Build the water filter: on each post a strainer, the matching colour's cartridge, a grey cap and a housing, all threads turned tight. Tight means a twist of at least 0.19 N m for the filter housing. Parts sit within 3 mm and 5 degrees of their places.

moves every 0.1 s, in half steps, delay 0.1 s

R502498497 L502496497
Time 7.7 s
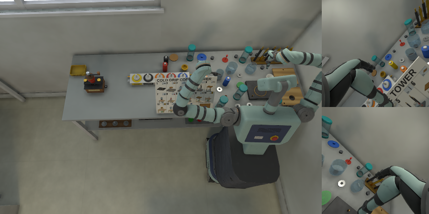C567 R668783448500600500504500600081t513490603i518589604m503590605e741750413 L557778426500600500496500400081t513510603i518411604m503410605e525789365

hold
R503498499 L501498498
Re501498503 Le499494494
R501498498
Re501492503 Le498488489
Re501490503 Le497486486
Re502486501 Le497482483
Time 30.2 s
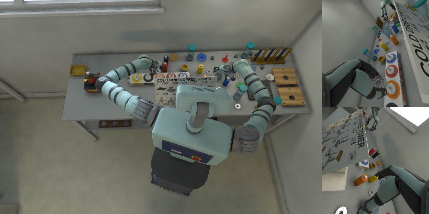C567 R597805436500600500423500564081t513490603i518589604m503590605e636753353 L488804445500600500425500433034t513486605i518441605m504440605e419744382

L391512527502472501500
L391520527502470501500t501488498i499507498m500505498
L394532526500470500500t501486497i499508498m500506498
L403544525500472500500t501485497i499509498
L423556519501474503500t501484497
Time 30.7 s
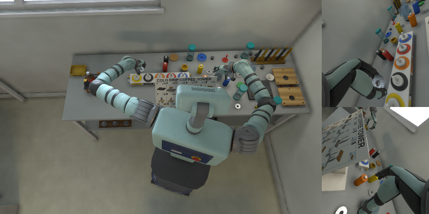C567 R597805436500600500423500564081t513490603i518589604m503590605e636753353 L461810452501600500444500417033t513486605i518441605m503440605e412739375

L446566513501476503500
L470560506502482501500
L488546500502488501500
L499524497502492501500
L504506498t500489499i500506499m501505499
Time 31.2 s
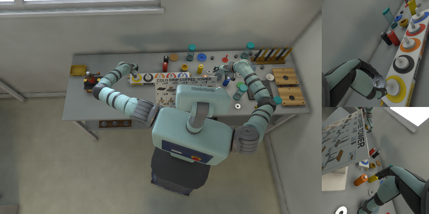C567 R597805436500600500423500564081t513490603i518589604m503590605e636753353 L447827456500600500462500408033t513486604i517441605m503440605e414748374

hold
hold
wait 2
L501494498
hold
hold
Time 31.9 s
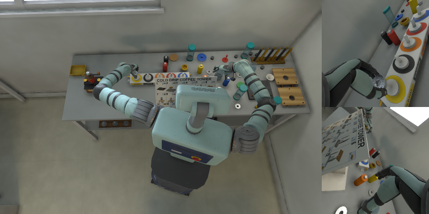C567 R597805436500600500423500564081t513490603i518589604m503590605e636753353 L447827456500600501463501407034t513487605i518441605m504440605e414749374

hold
L503498499
L506502499499500502500
L507504497
L504506498
L502506497
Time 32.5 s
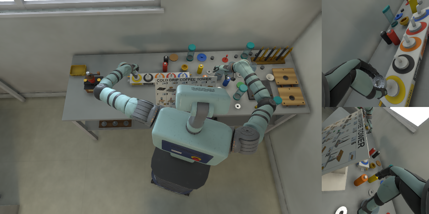C567 R597805436500600500423500564081t513490603i518589604m503590605e636753353 L448828456500600500463500407034t513487605i518441605m504440605e415750374

L502506497
L501506498
L501506498
L502506497
L502506497
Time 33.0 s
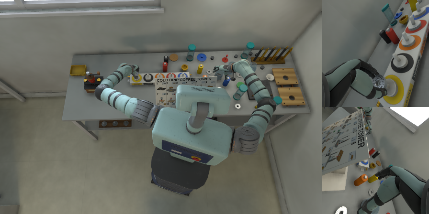C567 R597805436500600500423500564081t513490603i518589604m503590605e636753353 L448831456500600500463500407034t513487605i518441605m504440605e416752374

L499508497
L499506497
L501506498
L501508498
L501506498
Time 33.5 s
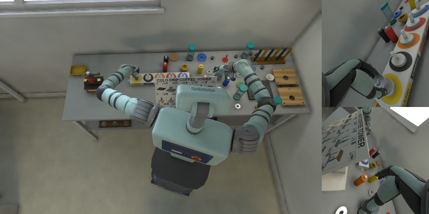C567 R597805436500600500423500564081t513490603i518589604m503590605e636753353 L448834456500600500463500407034t513487605i518441606m504440605e417754375

L499506497
L499506497
L501506498
L501506498
L499508497
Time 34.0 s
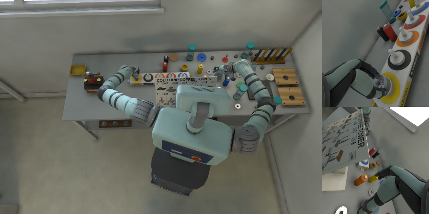C567 R597805436500600500423500564081t513490603i518589604m503590605e636753353 L448837456500600500463500407034t513487605i518441606m504440605e418756375

L499508497
L501506498
L501506498t499488498
L501506498
L501504498
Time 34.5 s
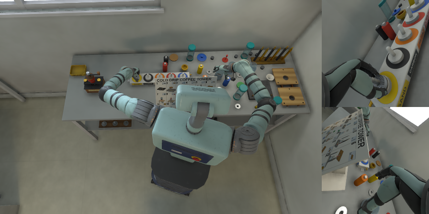C567 R597805436500600500423500564081t513490603i518589604m503590605e636753353 L448840456500600500463500407034t514487605i518441606m504440605e419758375

L499502497
R501498498 Lt499486497i499508498
Lt499484497i499509498m500506498
hold
L499500497t500491499i500505499m500503499
L499496497t500499500i500501500m500500501
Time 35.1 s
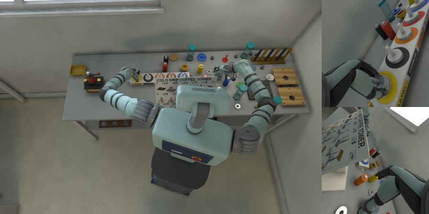C567 R597805436500600500423500564081t513490603i518589604m503590605e636753353 L448840456500600500463500407033t513487605i517441605m504440605e420759375

Lt500501500i500499500m500499500
L499496497t500502500i500498500m500498500
Lt500502500i500498500m500498500
L502496497t500502500i500497500m500497500
Lt500507500i500490500m500491500
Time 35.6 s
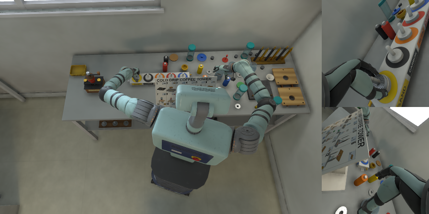C567 R597805436500600500423500564081t513490603i518589604m503590605e636753353 L448840456500600500463500407039t514489605i518438606m504438605e419758375

Lt499504500i500491500
R512498486t500505501i500495501m500495500 L501486498t499502500
R534498467500498500500t500510501i500490501m500489500 L501468498
R555500445500494500500t500511501i500488501m500488500 L502454497t500499500
R572506427500492500500i500494500m500498500 L502448494
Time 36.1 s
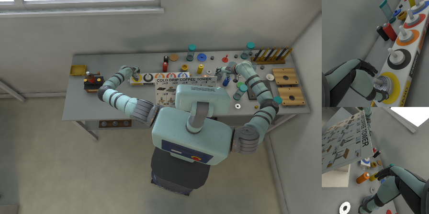C567 R602805431500600500422500563073t513497605i518581606m503582605e639753350 L448836456500600500463500407052t513493605i518429606m504429605e418757375

R583514418500492500500t500506500i500498500m500499500 L503442492500502500500
R585524417500492500500t500501500m500498500 L502438489500504500500
R580536421499492502500t500503500i500497500m500495500 L502444487500508500500
R574548427499492502500m500495500 L502460482498510499500
R567564434500492500500t500504500i500499500m500499500 L502476482498508499500
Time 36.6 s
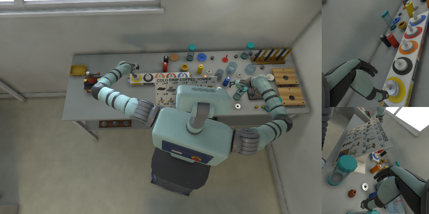C567 R624812410500600500418500557061t513503605i518576606m503577605e653756329 L448822454499600500459500409051t513492605i518429606m504429605e413746373

R556580444498494499500t500510500i500495500m500498500
R546588456498496499500t500501500i500499500m500499500 L501496496500502500500
R529588471t500498500
R515580481m500499500
R507562490501498498500
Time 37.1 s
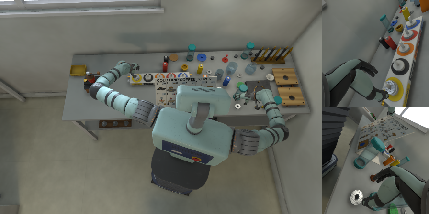C567 R636836398499600500416500554055t513507605i518573606m504575605e651765320 L448820452500600500456500410051t513492605i518429606m504429605e411743372

R502540497
R501516498
hold
hold
hold
hold
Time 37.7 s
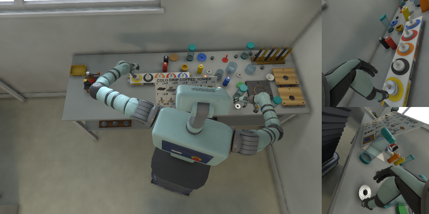C567 R637843397500600500415500553056t513505605i518574606m504574605e647770322 L448820452500600500456500410051t513492605i518429606m504429605e411743372

hold
R499496502
hold
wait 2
R501516496
R501534496t500502500i500498500m500497500
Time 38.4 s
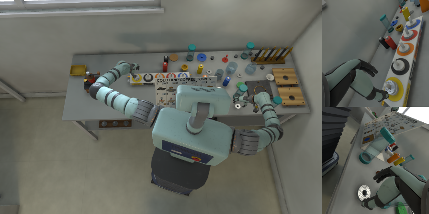C567 R637844398500600500415500553056t513505605i518574606m504574605e647770322 L448820452500600500456500410051t513492605i518429606m504429605e411743372

R502538497i500499500m500499500
R501532498t500507500i500496500m500498500
R501518498t500503500m500496500
R501506498t500508500i500491500m500490500
R499502497t500510500i500488500m500488500
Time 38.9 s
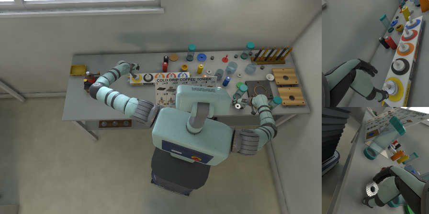C567 R637852397500600500415500553049t513510605i518570606m504571605e642774325 L448820452500600500456500410051t513492605i518429606m504429605e411743372

Rt500503500i500499500m500499500
Rt500510498i500495499m500498499
Rt501515497i500493498m500497498
Rt501515497i500491498m500495499
R501498498i500489498m500494499
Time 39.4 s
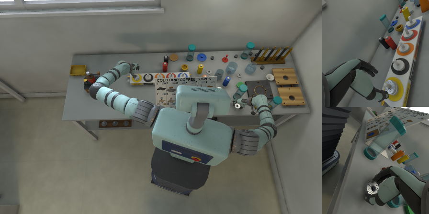C567 R637852397500600500415500553034t513517604i518563605m503564605e642775325 L448820452500600500456500410051t513492605i518429606m504429605e411743372

R501484498t501514497
R502466497500502500500t501511498i499492499m500495499e522480488
R502448497500510500500t501509498i499494499m500496499e534470477
R503430495499518502500t501510498i499493499e542466465
R505410492499524502500t501512498i500492499
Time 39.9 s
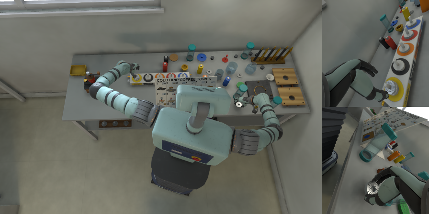C567 R637844397501600500418501557034t513516604i518563605m503563605e647770322 L448820452500600500456500410051t513492605i518429606m504429605e411743372

R512394489500530500500t501514497i500491498m500495499
R522388481502532501500t501515497
R531392475501532503500
R545402465499534502500
R557416454500534500500
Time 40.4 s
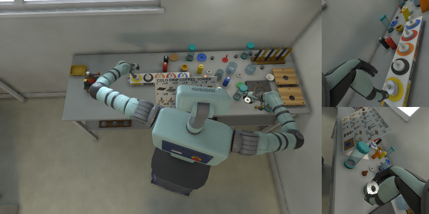C567 R643816393500600500438500579033t513517604i518562605m503563605e660754308 L448820452500600500456500410051t513492605i518429606m504429605e411743372

R563440448501530503500
R565462449501526503500
R555478457500520500500t500512498i500492499m501496499
R540490469498514499500t500510498i500494499
R523496484500508500500
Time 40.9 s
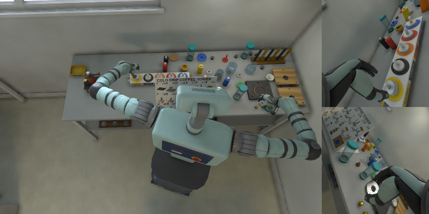C567 R659803380500600500460500592034t513516604i518562605m503563605e664737292 L448820452500600500456500410051t513492605i518429606m504429605e411743372

R509498494500502500500i499494499
Rm500497499
hold
hold
hold
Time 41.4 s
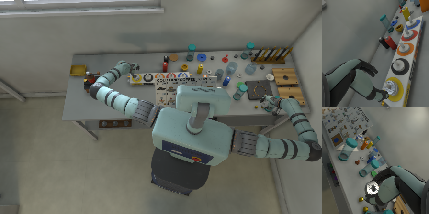C567 R661804379500600500462500592034t512516604i518562605m504563605e664736290 L448820452500600500456500410051t513492605i518429606m504429605e411743372

R497498498
hold
R499498497
hold
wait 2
B500499504
